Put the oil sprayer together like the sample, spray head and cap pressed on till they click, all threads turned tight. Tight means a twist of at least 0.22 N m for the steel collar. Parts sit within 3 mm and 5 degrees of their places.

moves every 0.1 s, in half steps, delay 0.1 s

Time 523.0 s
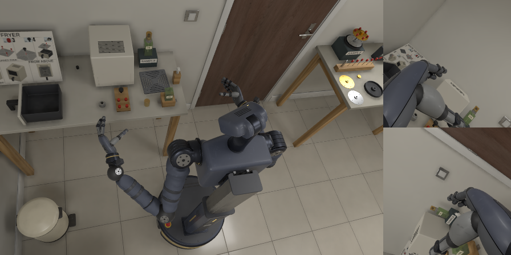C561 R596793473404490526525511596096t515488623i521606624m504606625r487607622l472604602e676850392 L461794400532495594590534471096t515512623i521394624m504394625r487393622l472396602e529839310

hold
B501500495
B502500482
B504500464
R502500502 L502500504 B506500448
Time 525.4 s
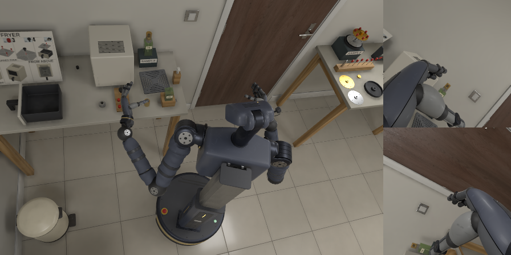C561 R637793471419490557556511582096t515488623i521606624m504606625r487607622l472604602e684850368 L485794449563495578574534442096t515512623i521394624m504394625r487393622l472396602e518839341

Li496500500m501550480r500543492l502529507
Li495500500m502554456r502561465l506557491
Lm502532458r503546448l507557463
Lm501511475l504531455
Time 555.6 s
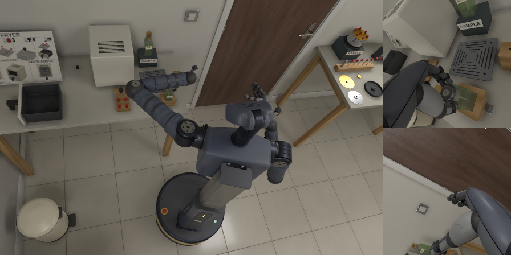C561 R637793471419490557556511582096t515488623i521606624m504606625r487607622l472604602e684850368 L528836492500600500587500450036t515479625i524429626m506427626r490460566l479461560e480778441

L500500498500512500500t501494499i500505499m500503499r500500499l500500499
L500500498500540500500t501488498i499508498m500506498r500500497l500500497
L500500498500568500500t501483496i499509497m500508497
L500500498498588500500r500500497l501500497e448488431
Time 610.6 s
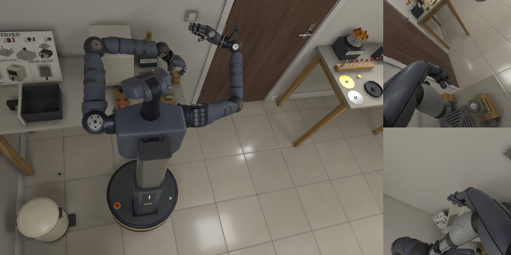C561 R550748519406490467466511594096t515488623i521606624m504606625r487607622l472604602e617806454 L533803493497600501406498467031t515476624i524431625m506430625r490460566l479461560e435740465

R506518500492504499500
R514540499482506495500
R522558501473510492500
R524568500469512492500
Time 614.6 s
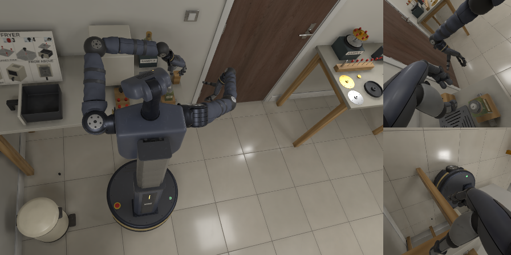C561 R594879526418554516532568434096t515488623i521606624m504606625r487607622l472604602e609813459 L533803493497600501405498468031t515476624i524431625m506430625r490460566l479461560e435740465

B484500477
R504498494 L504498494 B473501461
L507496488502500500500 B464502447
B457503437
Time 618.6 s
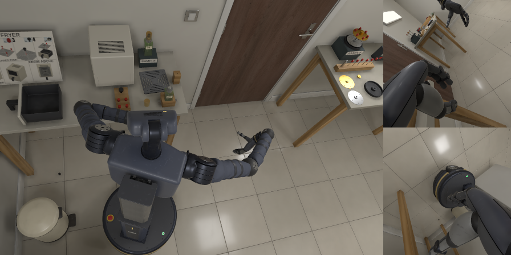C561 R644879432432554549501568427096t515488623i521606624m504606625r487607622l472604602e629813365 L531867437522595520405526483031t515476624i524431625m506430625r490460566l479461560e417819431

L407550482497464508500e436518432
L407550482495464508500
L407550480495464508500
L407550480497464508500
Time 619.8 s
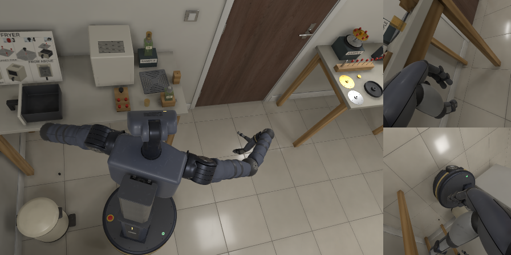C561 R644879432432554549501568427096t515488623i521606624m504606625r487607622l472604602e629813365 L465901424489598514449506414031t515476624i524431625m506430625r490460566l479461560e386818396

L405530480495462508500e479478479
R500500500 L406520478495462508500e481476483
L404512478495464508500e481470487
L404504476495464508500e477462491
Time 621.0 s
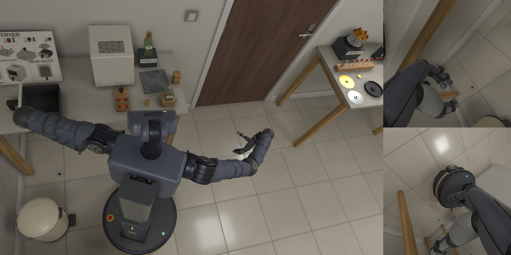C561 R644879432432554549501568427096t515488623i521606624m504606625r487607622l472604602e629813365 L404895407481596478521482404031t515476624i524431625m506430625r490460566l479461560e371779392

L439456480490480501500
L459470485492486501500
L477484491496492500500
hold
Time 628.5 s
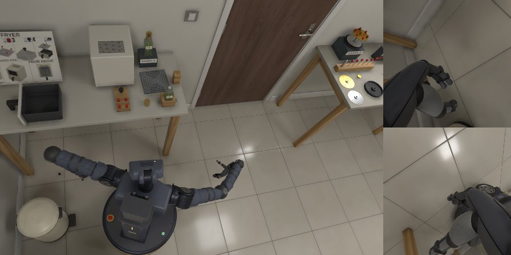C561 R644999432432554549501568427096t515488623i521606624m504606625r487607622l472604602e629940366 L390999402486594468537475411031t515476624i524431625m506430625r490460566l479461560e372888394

R500544500e500544500 L500544500e500544500
R500546500e500544500 L500544500e500544500
R500546500e500546500 L500546500e500546500
R500544500e500546500 L500546500e500546500
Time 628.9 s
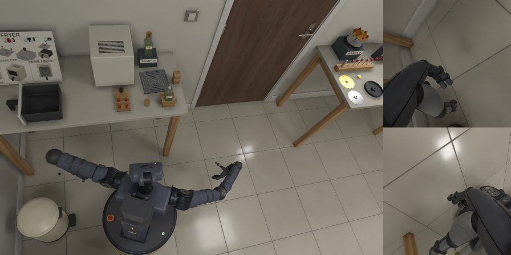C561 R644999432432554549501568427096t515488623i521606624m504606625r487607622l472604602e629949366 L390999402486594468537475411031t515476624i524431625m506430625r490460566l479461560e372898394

R500544500e500546500 L500544500e500546500
R500544500e500544500 L500544500e500544500
R500544500e500544500 L500542500e500542500
R500542500e500542498 L500542498e500542500
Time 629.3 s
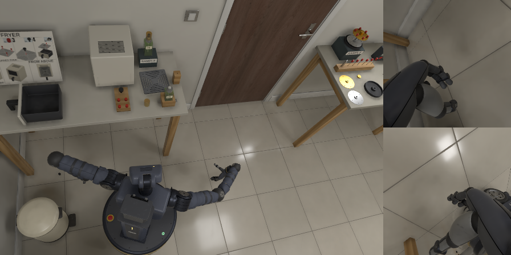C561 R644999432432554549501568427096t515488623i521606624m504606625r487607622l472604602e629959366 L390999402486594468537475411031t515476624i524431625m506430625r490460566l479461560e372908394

R500542500e500542500 L500542500e500544500
R500540500e500542498 L500542500e500542500
R500544500e500544500 L500544500e500544500
R500544500e500544500 L500544500e500544500
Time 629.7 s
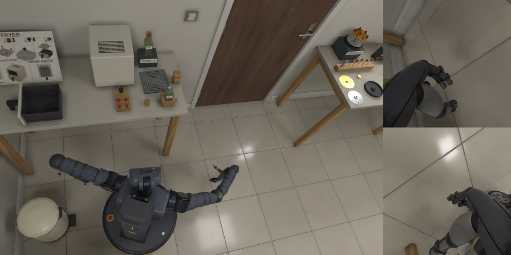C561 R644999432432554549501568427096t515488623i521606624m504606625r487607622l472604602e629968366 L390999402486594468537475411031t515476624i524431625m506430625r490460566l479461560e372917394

R500542500e500544500 L500542500e500542500
R500542500e500542500 L500542500e500542500
R500542500e500542498 L500540500e500540500
R500536500e502540496 L500536500e502536500
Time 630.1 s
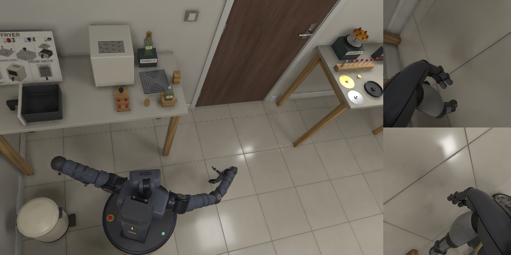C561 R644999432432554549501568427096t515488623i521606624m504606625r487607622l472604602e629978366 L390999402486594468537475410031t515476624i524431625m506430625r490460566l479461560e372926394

R500528500e504536494 L500528500e502528502
R500520500e502526496 L500520500e502520502
R500514500e500516498 L500514500
hold
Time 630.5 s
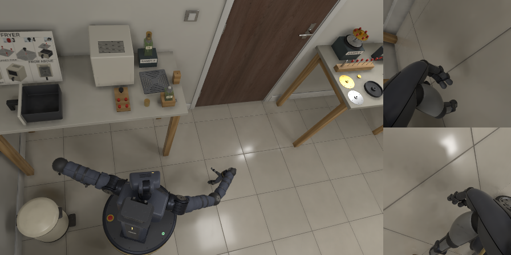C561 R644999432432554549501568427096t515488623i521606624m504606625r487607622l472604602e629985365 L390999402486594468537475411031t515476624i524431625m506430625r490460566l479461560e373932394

hold
hold
L477504509504492500500
L449506519508484499500
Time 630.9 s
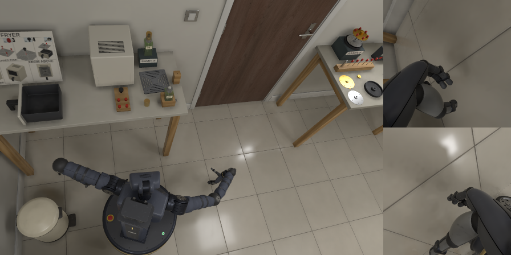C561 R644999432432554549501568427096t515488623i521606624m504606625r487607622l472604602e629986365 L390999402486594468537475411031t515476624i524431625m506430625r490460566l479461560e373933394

L422508531512478499500
L406508538514472499500
L398508540516468499500
L398508540516468499500
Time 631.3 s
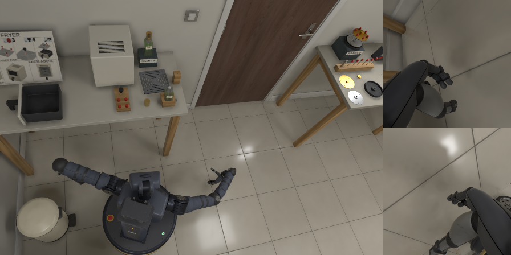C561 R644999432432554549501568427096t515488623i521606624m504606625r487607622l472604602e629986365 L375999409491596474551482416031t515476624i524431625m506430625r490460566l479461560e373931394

L398510542516470501500
L398510540516470501500
L400514540518468499500
L402522538518468499500
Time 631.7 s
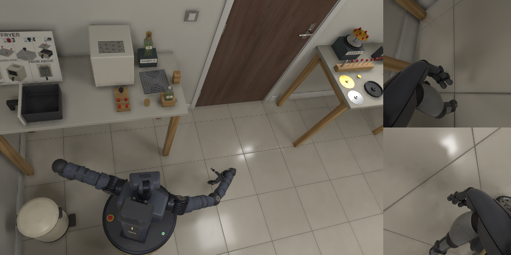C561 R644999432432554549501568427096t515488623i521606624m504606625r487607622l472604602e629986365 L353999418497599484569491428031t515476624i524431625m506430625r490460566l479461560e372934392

L414538533516468501500
L430550528516470501500
L453548519512476501500
L473538510508484501500
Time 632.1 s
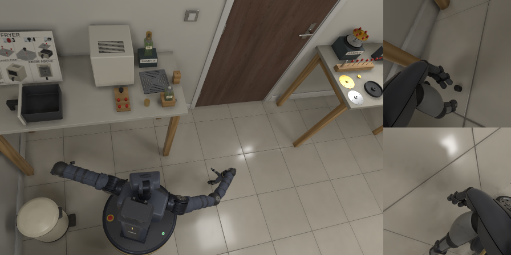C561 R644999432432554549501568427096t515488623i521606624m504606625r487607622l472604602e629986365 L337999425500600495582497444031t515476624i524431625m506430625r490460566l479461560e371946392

L488522505
hold
hold
hold
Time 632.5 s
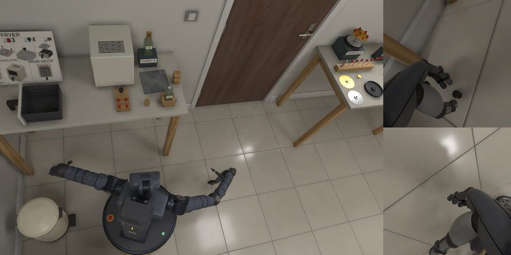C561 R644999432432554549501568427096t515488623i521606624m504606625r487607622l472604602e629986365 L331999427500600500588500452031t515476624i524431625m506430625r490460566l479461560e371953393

L500510500t500498500i500502500m500502500
L500520500t501494499m500502499r500500499l500500499
L500528500t500498500m500502500
L500528500t501494499i500502500m500503500
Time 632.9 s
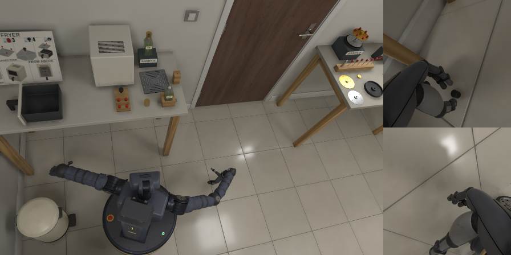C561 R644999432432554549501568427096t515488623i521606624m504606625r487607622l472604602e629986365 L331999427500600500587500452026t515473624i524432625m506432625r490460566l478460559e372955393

L500524500t500501501i500500501m501500501l501500500
L502520500r500500501
Li500499500m500499500
Lt500501500
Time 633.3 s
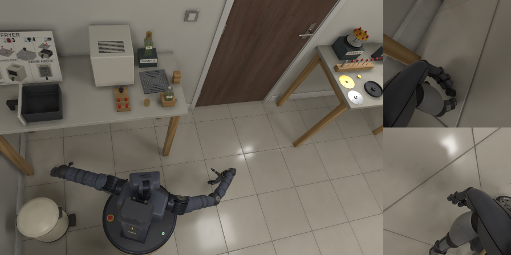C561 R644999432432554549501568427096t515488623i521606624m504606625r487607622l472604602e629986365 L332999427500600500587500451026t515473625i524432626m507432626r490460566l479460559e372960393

hold
Lt500494500i500505500m500505500
hold
Lt500494500i500505500m500505500
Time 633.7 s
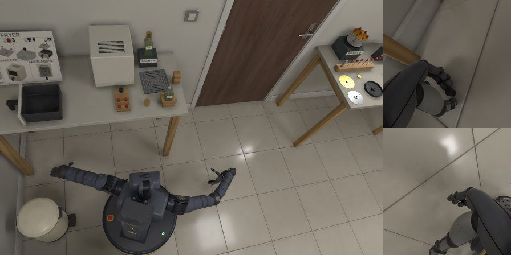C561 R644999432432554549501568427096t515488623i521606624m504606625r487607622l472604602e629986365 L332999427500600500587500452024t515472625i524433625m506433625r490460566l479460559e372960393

Lt500495500i500505500m500505500
Lt500495500i500505500m500505500
Lt500499500m500505500
Lt500494498i499503499m500502499r500500499
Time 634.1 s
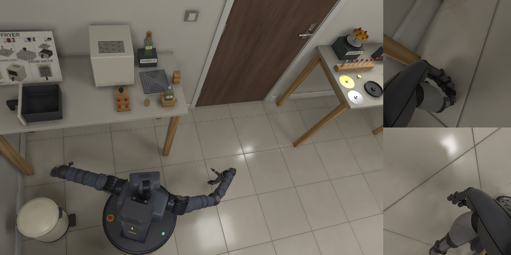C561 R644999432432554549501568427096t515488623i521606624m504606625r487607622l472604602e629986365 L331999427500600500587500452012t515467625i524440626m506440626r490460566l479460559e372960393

Lt501484495i499506498m500505497r500500497l500500498
Lt503476491i498509496m499508495
Lt503476491i498511496m499510495r500500497l500500497
Li498513496m500511495r500500497
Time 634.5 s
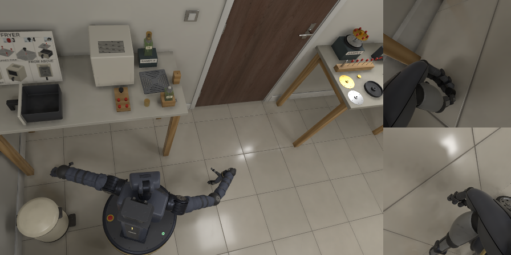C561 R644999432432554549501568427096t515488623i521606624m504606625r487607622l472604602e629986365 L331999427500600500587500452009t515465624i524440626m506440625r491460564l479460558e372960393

Ll500500498
Li498513495r500500497l500499498
Li497512495m499511495l500499498
Lr499500497l500499498
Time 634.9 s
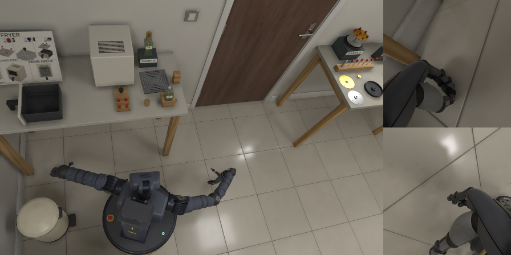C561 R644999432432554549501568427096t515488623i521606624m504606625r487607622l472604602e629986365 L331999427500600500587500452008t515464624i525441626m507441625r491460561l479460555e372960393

L500486502498504500500
L502460502494510500500t503477491r500499498l500499498
L518440497490518501500
L549438487486524499500
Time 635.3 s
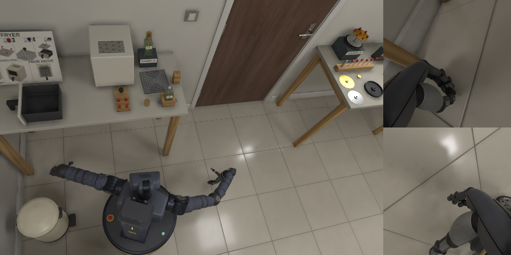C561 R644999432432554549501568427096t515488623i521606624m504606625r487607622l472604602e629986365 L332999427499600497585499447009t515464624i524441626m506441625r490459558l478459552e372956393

L579452479482528499500r500499499l500500499
L597470474482528499500
L606486471484528499500
L608490471484526499500r499499499
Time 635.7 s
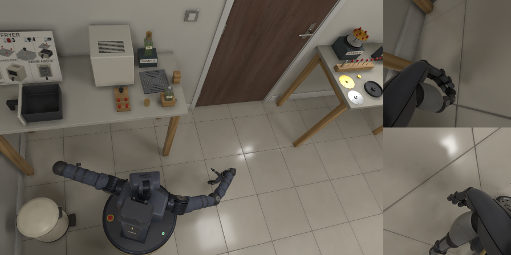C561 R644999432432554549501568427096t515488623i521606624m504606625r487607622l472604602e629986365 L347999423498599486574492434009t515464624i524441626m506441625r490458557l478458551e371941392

L608490471484526499500
L608488469484526499500
L610490469484526499500
L608490469482526499500
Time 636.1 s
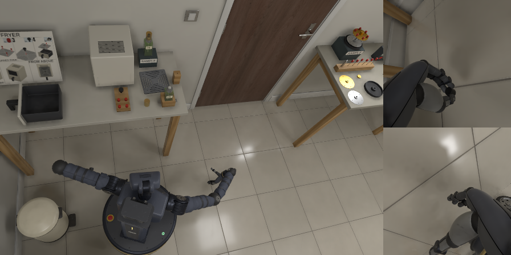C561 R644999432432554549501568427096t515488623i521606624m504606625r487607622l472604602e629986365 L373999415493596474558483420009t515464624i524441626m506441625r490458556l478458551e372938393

L606490471482526497500
L602490472484526497500
L587492477488522499500
L563494482490514499500
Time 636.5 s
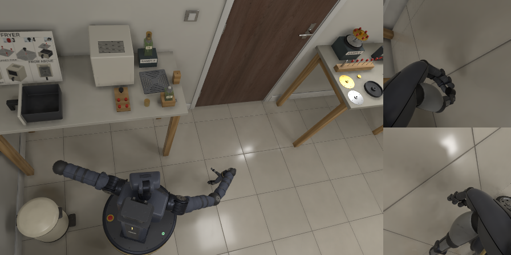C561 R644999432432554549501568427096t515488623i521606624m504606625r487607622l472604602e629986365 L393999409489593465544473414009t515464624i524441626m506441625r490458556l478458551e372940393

L537496490494508498500
hold
L502500500
hold
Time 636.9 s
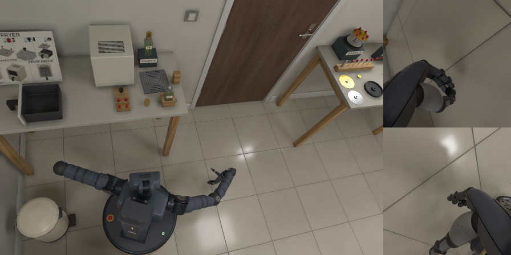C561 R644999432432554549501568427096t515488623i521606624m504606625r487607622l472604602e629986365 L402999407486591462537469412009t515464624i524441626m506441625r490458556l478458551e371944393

hold
R500498500
R500494500e500494500 L500494500e500496500
R500486500e500484500 L500486500e500486500
R500478500e500476500 L500478500e500478502
R500470500e500470500 L500472500e500472500
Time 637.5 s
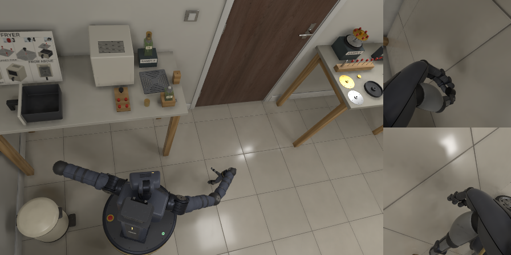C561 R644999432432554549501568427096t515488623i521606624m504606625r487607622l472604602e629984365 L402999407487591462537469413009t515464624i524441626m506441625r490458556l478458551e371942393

R500464498e500464500 L500464500e500466500
R500458498e500458500 L500458500e500460500
R500452500e500456498 L500452498e500454500
R500446500e504454496 L500446500e500448500
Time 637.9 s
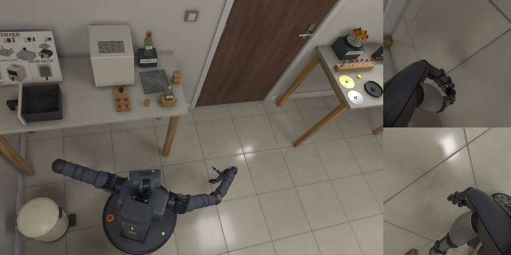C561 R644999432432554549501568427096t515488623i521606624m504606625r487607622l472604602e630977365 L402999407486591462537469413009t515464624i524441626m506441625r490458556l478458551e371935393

R500450500e504454496 L500450500e500450502
R500458500e500458500 L500456500e500458502
R500456500e500458500 L500458500e500458500
R500456500e500458500 L500456500e500458500
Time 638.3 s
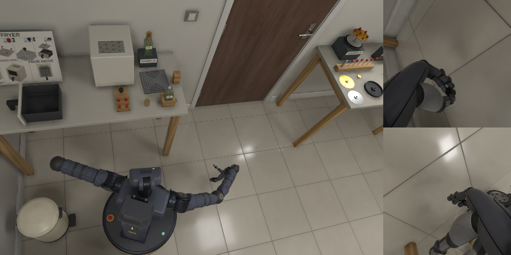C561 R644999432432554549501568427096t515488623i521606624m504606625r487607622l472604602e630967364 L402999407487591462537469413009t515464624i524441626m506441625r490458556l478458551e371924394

R500460500e500458502 L500460500e500460500
R500460500e500458502 L500460500e500460500
R500456500e500458500 L500458500e500458500
R500458500e500458500 L500458500e500458500
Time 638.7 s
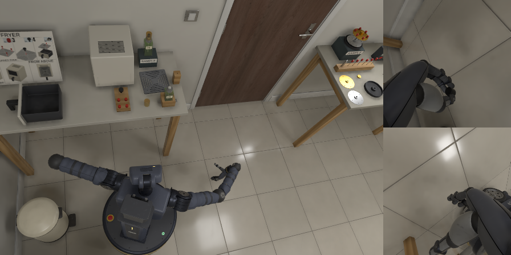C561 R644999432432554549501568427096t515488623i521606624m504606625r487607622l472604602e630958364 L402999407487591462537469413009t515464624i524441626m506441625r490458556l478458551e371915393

R500458500e500458500 L500456500e500458500
R500458500e500458500 L500458500e500460500
R500456500e500458500 L498456500e500458500
R500458500e500458500 L498458500e500458500
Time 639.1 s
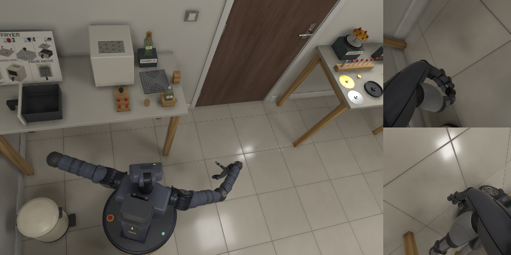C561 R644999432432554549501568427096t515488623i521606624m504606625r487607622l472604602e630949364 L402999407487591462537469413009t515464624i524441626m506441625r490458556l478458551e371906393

R500460500e500458502 L500460500e500460500
R500458500e500458500 L500458500e500460500
R500458500e500458500 L500458500e500460500
R500460500e500460500 L500460500e500462502
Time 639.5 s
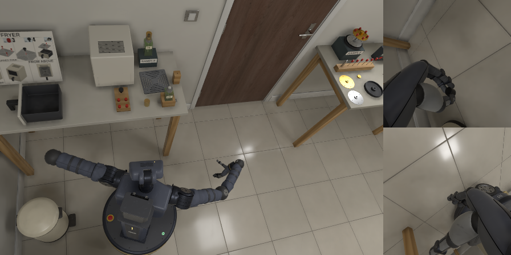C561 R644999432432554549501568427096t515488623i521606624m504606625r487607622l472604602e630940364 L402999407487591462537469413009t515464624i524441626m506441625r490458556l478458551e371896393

R500462500e500460500 L500462500e500464502
R500458500e500460500 L500458500e500460500
R500458500e500460500 L500458500e500460500
R500460500e500460500 L500458500e500460500
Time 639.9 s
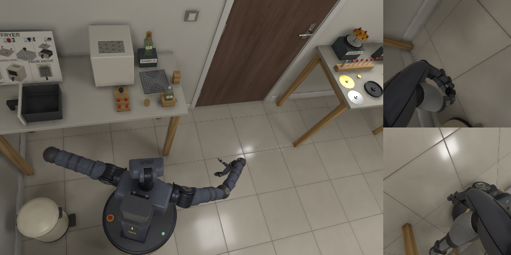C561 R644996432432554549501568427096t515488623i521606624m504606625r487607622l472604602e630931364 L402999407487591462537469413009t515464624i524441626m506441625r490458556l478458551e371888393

R500462500e500460502 L500462500e500464500
R500460500e500460500 L500462500e500462500
R500460500e500460500 L500462500e500462500
R500462500e500460500 L500460500e500462500
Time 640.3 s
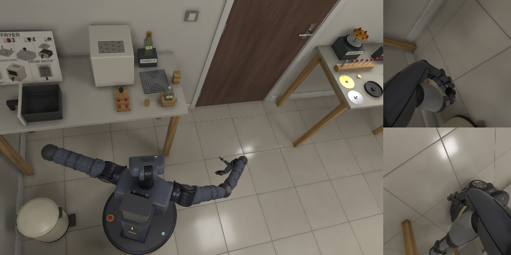C561 R644986432432554549501568427096t515488623i521606624m504606625r487607622l472604602e630922364 L402996407487591462537469413009t515464624i524441626m506441625r490458556l478458551e371879393

R500460500e500460500 L500458500e500460500
R500458500e500460500 L500460500e500460502
R500458500e500460500 L500460500e500460502
R500460500e500460500 L500460500e500462500
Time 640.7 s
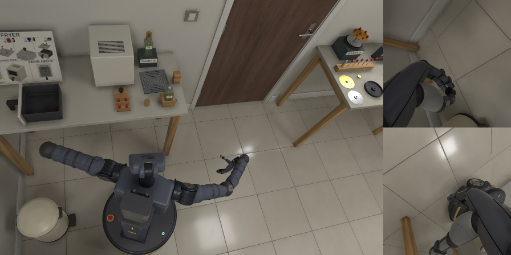C561 R644978432432554549501568427096t515488623i521606624m504606625r487607622l472604602e630913364 L402988407487591462537469413009t515464624i524441626m506441625r490458556l478458551e371870393

R500462500e500460500 L500460500e500462500
R500462500e498462500 L500462500e500464500
R500466500e496462502 L500468500e500468500
R500474500e496466506 L500474500e500476500
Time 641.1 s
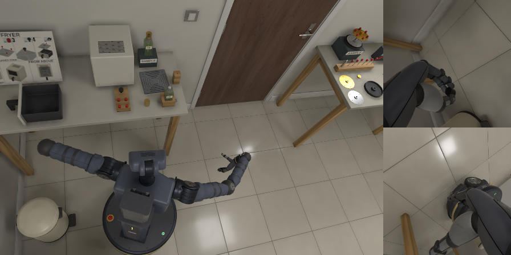C561 R644969432432554550501568427096t515488623i521606624m504606625r487607622l472604602e630905364 L402979407487591462537469413009t515464624i524441626m506441625r490458556l478458551e371862393

R500482500e498476504 L500482498t504477491i497513495m499510496r500499500e500482500
R500488500e500488500 L500488500
Re500496498
hold
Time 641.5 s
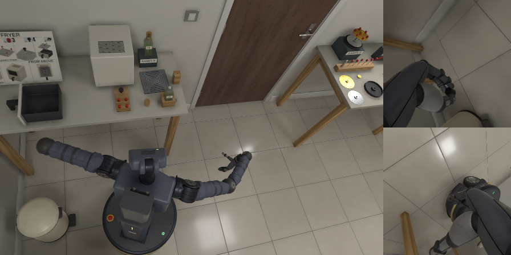C561 R644966432432554549501568427096t515488623i521606624m504606625r487607622l472604602e629900365 L402975407487591462537469413008t515464624i523440626m505441625r490457556l478458551e371858393

hold
hold
R500496500 L500496500
R500492500e500492500 L500490500e500492500
R500484500e500482500 L500484500e500484500
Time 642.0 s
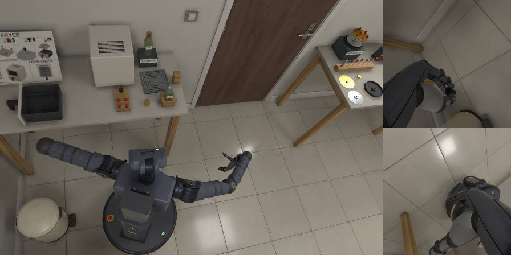C561 R644965432432554549501568427096t515488623i521606624m504606625r487607622l472604602e629899365 L402975407487591462537469413008t516464624i523440626m505441625r490457556l478458551e371857393

R500476500e500474500 L500476500e500478500
R500470500e500468500 L500470500e500472500
R500462500e500464500 L500462500e500464500
R500456500e500460498 L500456498e500458500
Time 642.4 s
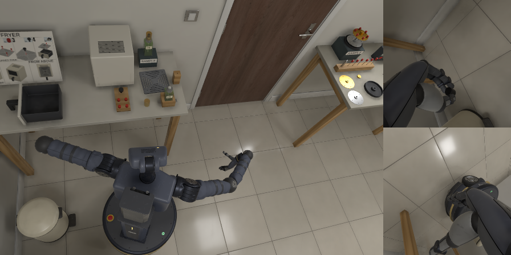C561 R644961432432554549501568427096t515488623i521606624m504606625r487607622l472604602e630894365 L402970407487591462537469413008t516464624i523440626m505441625r490457556l478458551e371852393

R500450498e502458496 L500450498e500452500
R500450498e502456496 L500450500e500450502
R500454500e502454498 L500454500e500454502
R500458500e500456502 L500458500t502477491e500460500
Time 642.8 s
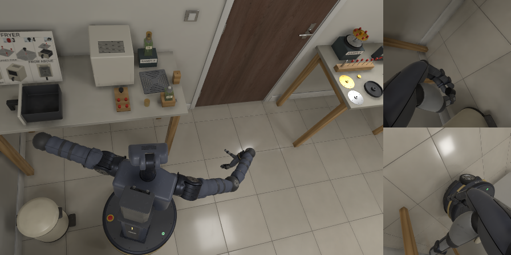C561 R644949432432554549501568427096t515488623i521606624m504606625r487607622l472604602e630885364 L402959407486591462537469413008t516464624i523440626m505441625r490457556l478458551e371842393

R500456500e500456500 L500456500e500458500
R500456500e500456500 L500456500e500458500
R500456500e500458500 L500456500e500458500
R500456500e500458500 L500456500e500458500
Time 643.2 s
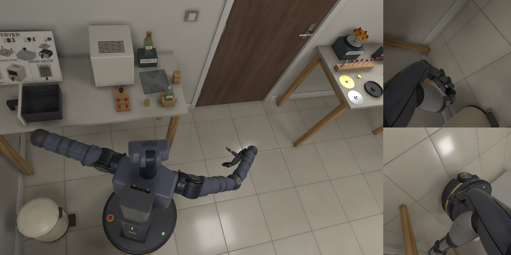C561 R644941432432554549501568427096t515488623i521606624m504606625r487607622l472604602e630876364 L402950407486591462537469413008t515464624i523440626m505441625r490457556l478458551e371833393

R500456500e500456500 L500456500e500456500
R500458500e500456502 L500458500e500460500
R500456500e500456500 L500458500e500458500
R500454500e500456500 L500454500e500456502
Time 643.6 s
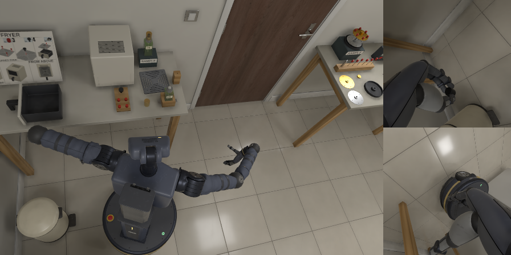C561 R644930432432554549501568427096t515488623i521606624m504606625r487607622l472604602e630866364 L402940407487591462537469413008t515464624i523440626m505441625r490457556l478458551e371823393

R500456500e500456500 L500456500e500456502
R500456500e500458500 L500456500e500456500
R500458500e500458500 L500458500e500458500
R500460500e500458502 L500460500e500460500
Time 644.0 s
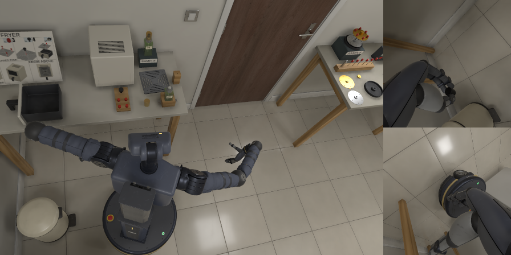C561 R644921432432554550501568427096t515488623i521606624m504606625r487607622l472604602e630857364 L402930407487591462537469413008t515464624i523440626m505441625r490457556l478458551e371814394

R500458500e500458500 L498458500e500458500
R500458500e500458500 L500458500e500458500
R500456500e500458500 L500456500e500458500
R500458500e500458500 L500460498e500460500
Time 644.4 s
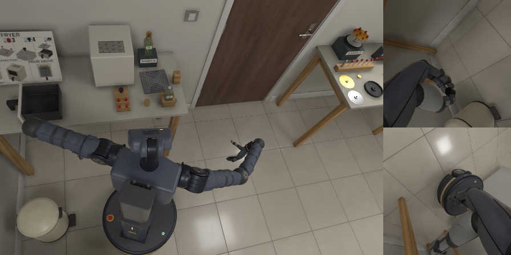C561 R644913432432554549501568427096t515488623i521606624m504606625r487607622l472604602e630848364 L402922407487591462537469413008t515464624i523440626m505441625r490457556l478458551e371805394

R500460500e500458500 L500458500e500460500
R500458500e500460500 L500458500e500458500
R500460500e500460500 L500460500e500460500
R500462500e500460500 L500462500e500462500
